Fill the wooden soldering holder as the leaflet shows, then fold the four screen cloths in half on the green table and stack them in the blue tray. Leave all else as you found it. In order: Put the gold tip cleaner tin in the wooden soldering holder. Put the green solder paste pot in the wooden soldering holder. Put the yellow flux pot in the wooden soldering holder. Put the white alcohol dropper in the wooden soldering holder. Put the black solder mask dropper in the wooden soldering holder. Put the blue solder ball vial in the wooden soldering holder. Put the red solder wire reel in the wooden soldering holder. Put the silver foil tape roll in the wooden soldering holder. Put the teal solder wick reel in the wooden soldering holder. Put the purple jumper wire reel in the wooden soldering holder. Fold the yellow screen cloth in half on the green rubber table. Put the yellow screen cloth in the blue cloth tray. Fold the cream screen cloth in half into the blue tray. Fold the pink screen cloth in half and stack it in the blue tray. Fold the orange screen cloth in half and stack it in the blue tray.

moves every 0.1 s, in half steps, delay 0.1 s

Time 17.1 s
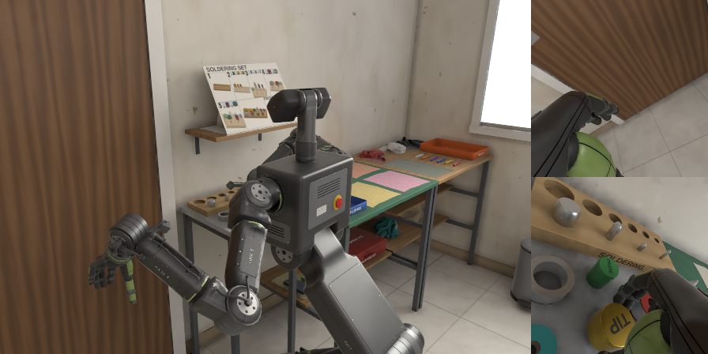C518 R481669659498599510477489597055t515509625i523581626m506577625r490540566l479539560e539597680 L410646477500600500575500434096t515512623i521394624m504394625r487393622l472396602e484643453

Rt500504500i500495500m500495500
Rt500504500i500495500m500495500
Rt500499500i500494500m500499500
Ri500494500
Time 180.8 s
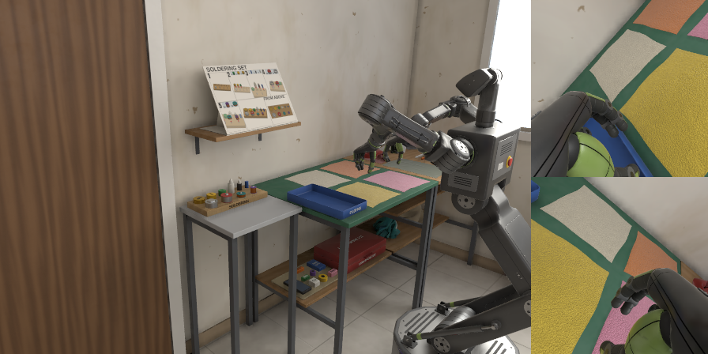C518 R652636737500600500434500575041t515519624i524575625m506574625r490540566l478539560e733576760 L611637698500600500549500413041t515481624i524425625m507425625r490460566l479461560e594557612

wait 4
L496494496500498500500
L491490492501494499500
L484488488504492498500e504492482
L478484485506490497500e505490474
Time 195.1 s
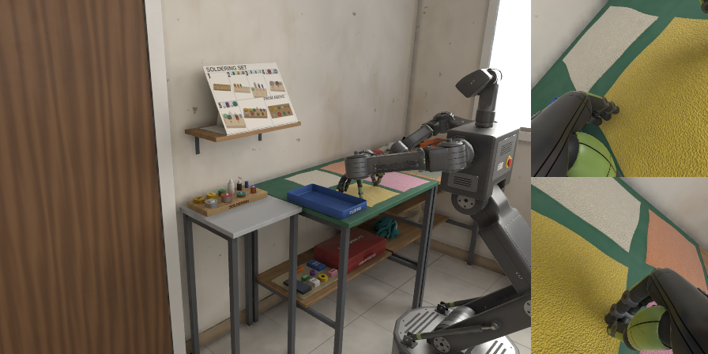C518 R637669749499600500445499583000t515542625i524551626m507551626r490541563l479539558e718595760 L602671714500600499548499412096t515513623i521394624m504393626r488394622l473397603e585610622

Rt500492501i502513503m500505501r500499504 Ll499498499
Rt500476503i502530504m500523504r500499523l502496511
Rt499458501i499540501m500541503r497521550l500505536
Rt500457497i497535497m497540499r496559551l496536549
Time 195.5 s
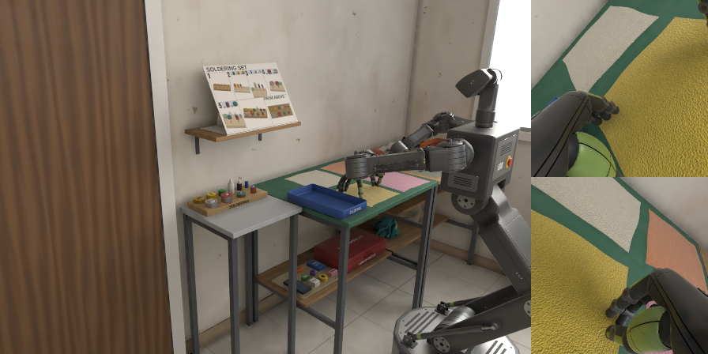C518 R637669749499600500445499583044t515518628i525581629m507575630r490541593l480535574e718595760 L602671714500600499548499412096t515512623i521394624m504393625r488394622l472396602e585610622

Rt501470496i496520497m497531496r497559530l491565530
Rt501484496i497513496r501537506l493556506
Rt500494498r501515498l498529494
Rr501509498l500510496
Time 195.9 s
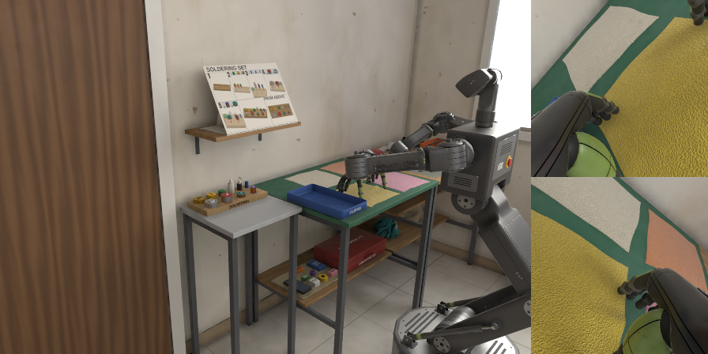C518 R637669749499600500445499583096t515489623i521603625m504605626r487599623l472599605e718595760 L602671714500600499548499412096t515512623i521394624m504393625r488394622l472396602e585610622

hold
hold
Rr500501500
L501500499
R503504500 L501506499
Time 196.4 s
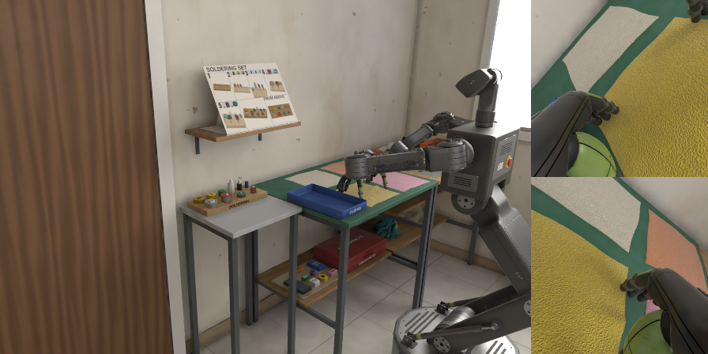C518 R637669749499600500445499583096t515488623i521606624m504606626r488607621l472603603e718595760 L602671714500600499548499412096t515512623i521394624m504393625r488394622l472396602e585610622

R503512500 L501512499
R500512500 L501512499
R500508500 L501508499
R501506499 L501506499
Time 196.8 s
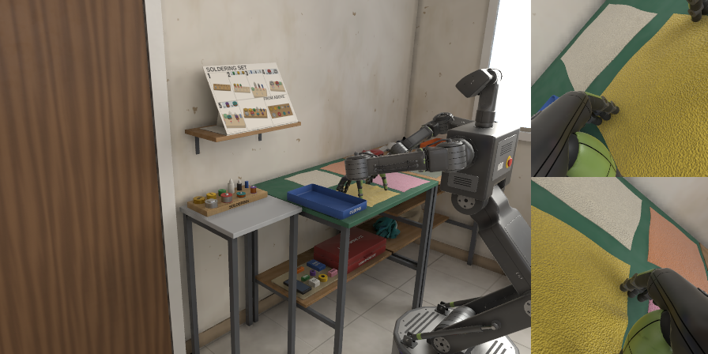C518 R637672749499600500445499583096t515488623i521606624m504606626r488607621l472603603e717597759 L602674714500600499548499412096t515512623i521394624m504393625r488394622l472396602e586612622

R501506499 L501506499
R501506499 L501508499
L501508499499500499500m501500501
hold
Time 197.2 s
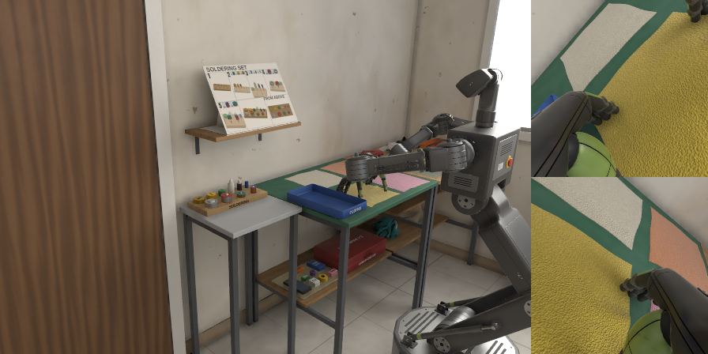C518 R637672749499600501445498583096t515488623i521606624m504606625r488607621l472603603e717598759 L602675714500600500548500412096t515513623i521394624m503393625r488394622l472396602e586612622

R503506500
Rm500500499 Lm501500501
R503506500 L501508499t500499500m501500501
hold
Rm500500501
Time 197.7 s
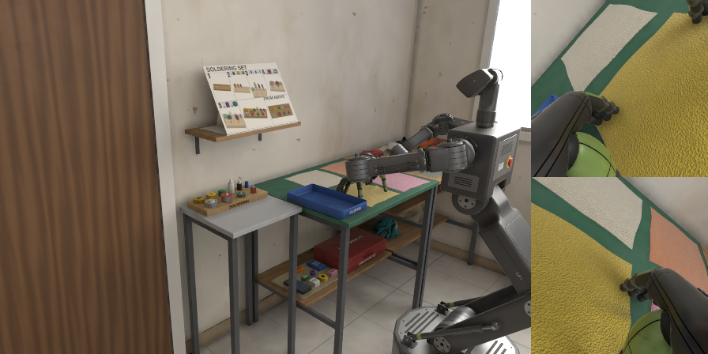C518 R637673749499600501445498583096t515488623i521606624m504606624r488607621l472603603e717598759 L602675714500600500548500413096t515512623i521394624m504394625r488394622l472396602e586612622

hold
Rm501500501
Rm501500501
hold
Lm501499501
hold
Rt501500499
hold
Rt501501500 Lm501498500
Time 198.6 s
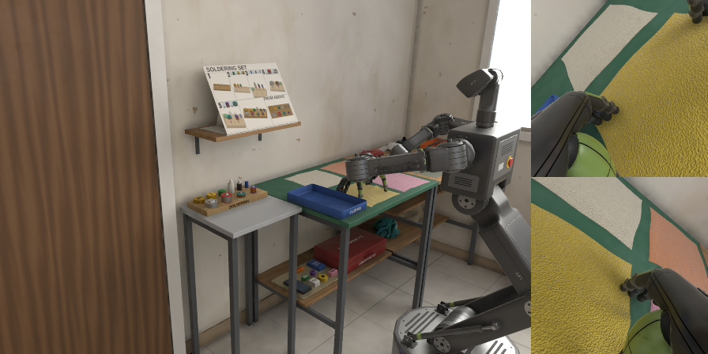C518 R637673749499600502445498583096t516488622i521606624m504606625r488607621l472603603e717598759 L602675714500600500548501413096t515512623i521394624m504394626r488394622l472396602e586612622

Rt500501501m500501501
hold
hold
Rt499500500
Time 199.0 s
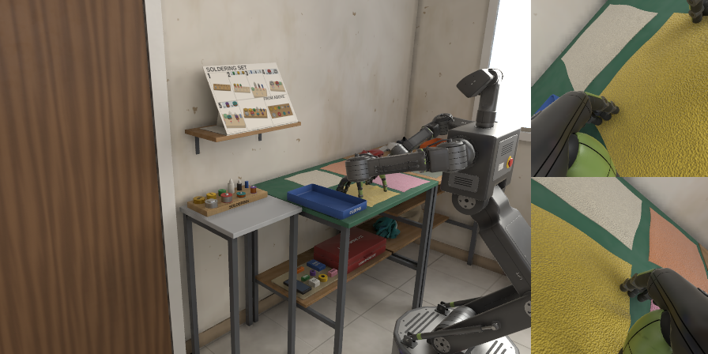C518 R637673749498600502445498583096t515488623i521606624m504606626r488607621l472603603e717598759 L602675714500600500548500413096t515512623i521394624m504393625r488394622l472396602e586612622

Rt499498500
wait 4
Rt500500499 Lt500500499
hold
Lt500499500
Rt500500501 Lt500500501
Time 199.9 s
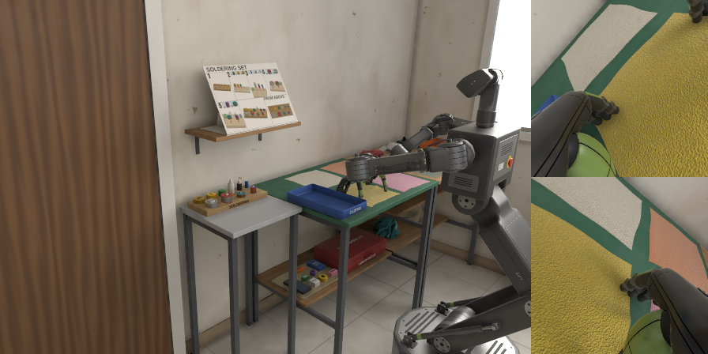C518 R637673749498600502445498583096t515488622i521606624m504606626r488607621l472603603e717598759 L602675714500600500548500413096t515512622i521394624m504393625r488394622l472396602e586612622

hold
Rm500501500
Lm501500500
hold
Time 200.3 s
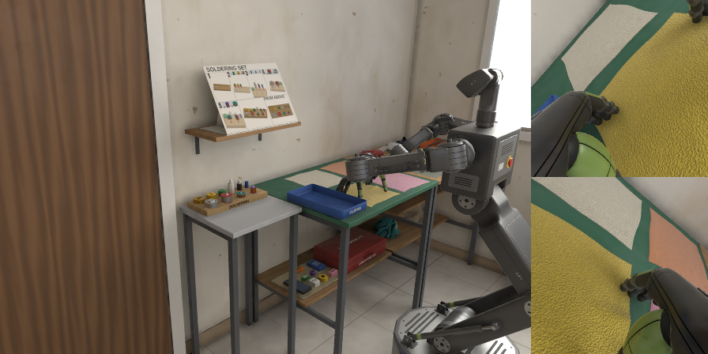C518 R637673749499600502445498583096t515488623i521606624m504606625r488607621l472603603e717598759 L602675714500600500549500413096t515511623i521394624m504393625r488394622l472396602e586612622

Lt500501499
hold
hold
Rm501501500
Lt500499501m501500501
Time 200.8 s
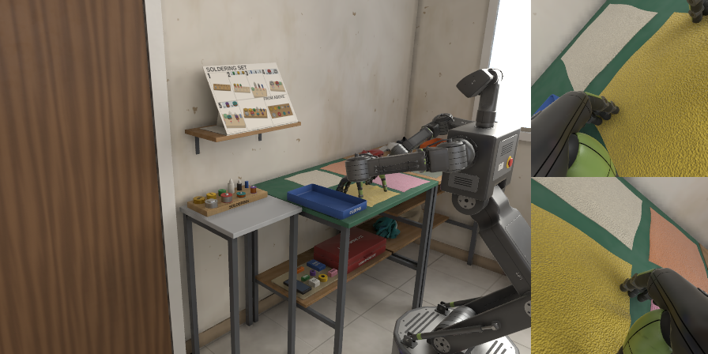C518 R637673749499600502445498583096t515488623i521606624m504606625r488607621l472603603e717598759 L602675714500600500548500413096t515512622i521394624m504393625r488394622l472396602e586612622

Rt500499500
Lt500500501
hold
Lm501500501
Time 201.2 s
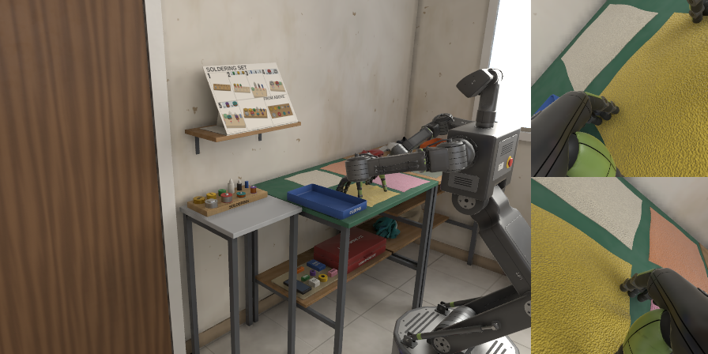C518 R637673749499600501445498583096t515488623i521606624m504606625r488607621l472603603e717598759 L602675714500600500549500413096t515512623i521394624m504393625r488394622l472396602e586612622

hold
R501506499500500500500 L503508497500502500500t500501500
Rm500502500
L503510497
R504508498
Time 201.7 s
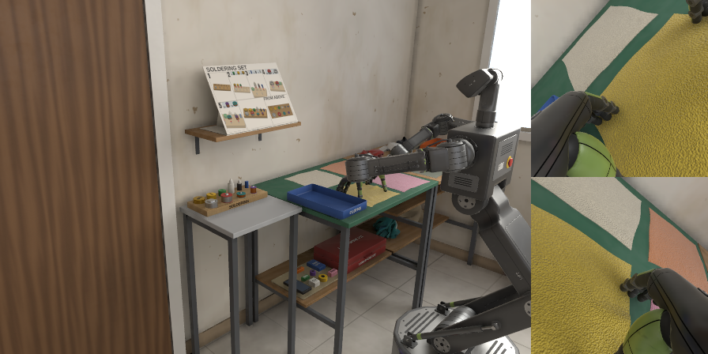C518 R637673749498600502445497583096t515488623i521606624m504606625r488607621l472603603e717598759 L602675714499600501548501412096t515513623i521394624m504394626r488394622l472396602e586613622

hold
L503508497t499500500
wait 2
Rt500503501i500497501m500499500r500497500l500498501 Lt499498501i500503501m501502500r500502500l500502501
R503506500t500506501i500490501m500495500r500494500l500496502 Lt499495502i500510502m500505500r500504500l500503502
Ri500491501m500494500l500496502 L503510497
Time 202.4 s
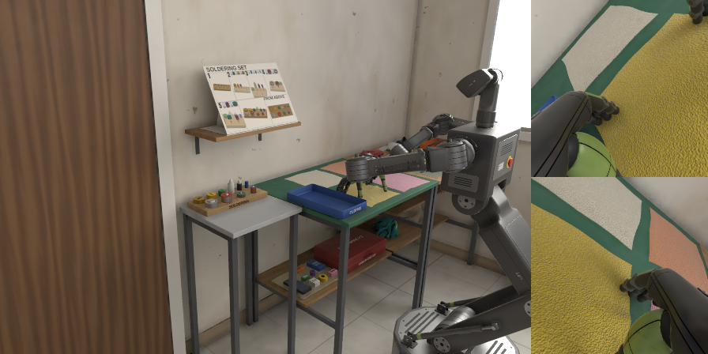C518 R637673749498600502445498583096t515488623i521601625m504606625r488603621l473599605e717598759 L602675714499600501548501412096t515512623i521398625m504394625r488396622l472397603e586613622

Rt500504501i500494500r500495500l500495502 Li500506500r500503499
Rt500510502i500493501m500493501r500494500l500495502 Lt500494502i500504500m500506501r500503499l501503502
R503506497m500493501r500494500l500494502 Lt500495501i500505500r500504500l501504502
R503508497i500494500r500494500l499494501 Li500506500m501501500r500506500
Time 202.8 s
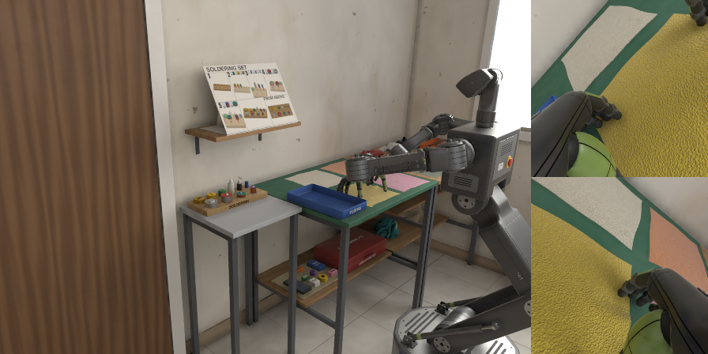C518 R637673749498600502445498583092t515492624i521594625m504603625r488595621l473587610e717598759 L602675715499600501548501412096t515511623i521406625m503394625r488402622l472402605e586613622

Rt500508501m500494501r500494500l499497500 Lt500493501l500502501
R504508498t501508501i500495500m500494501r500494500l499500499 Lt500492501i500506500r500505500l500503502
R504506498i500494501r500494500l499503498 Lt500493502i500507501r500505500l500504502
Rt500509501m500499501r500495500l499503498 Lr500505500l500505502
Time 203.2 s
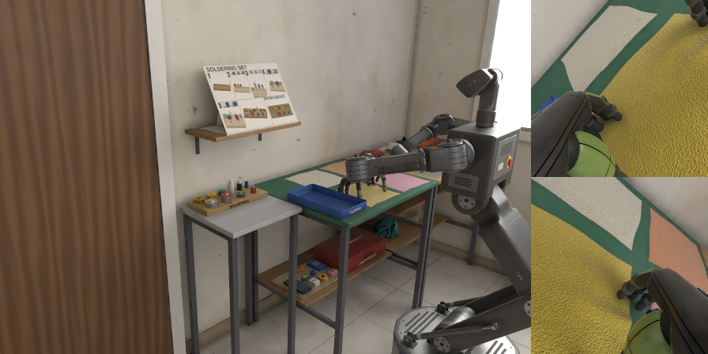C518 R637673749498600502445498583087t515494624i521591625m504602625r488588621l473582611e717598759 L602675714500600501548501412095t514510623i521407625m504394625r488408621l473406607e586613622

R504508498t500508501i500495500r500495500l499503498 Lt501499501i500507501r500505500l500505502
Rt500508501i500496500r500495500l499508498 Li500506500r500505500
R503508500t500503501i500496500r500495500 Lt501500500i500505500r499505500l500506501
Ri500495500r500495500 Li500505500r499505500l500504500
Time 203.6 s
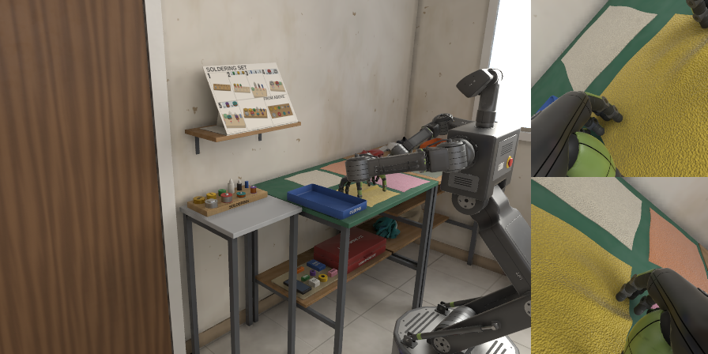C518 R637673749498600502445498583084t515496624i521588625m504602625r488582621l472588610e717598759 L602675715500600501548501412093t514510624i521409625m504395625r488414621l473412610e586613622

Rr500495500 Li500506500r500505500l500503500
Rt500502500i500495500r500495500 Lr500505500l500503500
R504506498i500495500m500501500r500495500 Lt501494502i500503501m500502501r500496500l500501500
Rr500495500 Lt501479504i500510501m500506501r500490500l500492499
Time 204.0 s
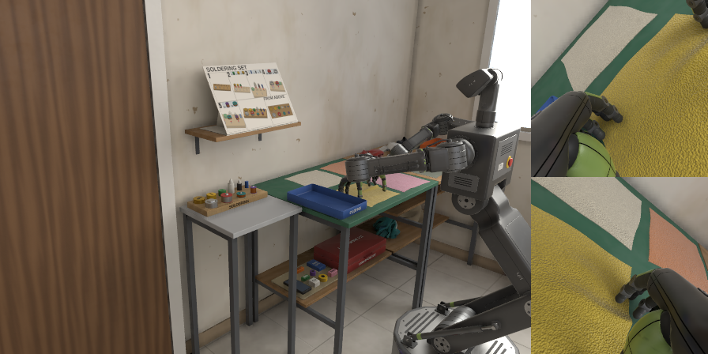C518 R637673749498600502445497583083t515495624i521584625m504602625r488575621l472590609e717598759 L602675715500600501548501412093t514510623i521410625m504395625r487418621l473417610e586613622

Ri500495500r500495500 Lt501464503i499517500m500511501
R503508500r500496500 Lt502456500i499522499m500513501
Ri500495500r499496500 Lt503460498i500518498
Rr499496500 L497512500t503462495i500513498m500509500r500504500l500503501
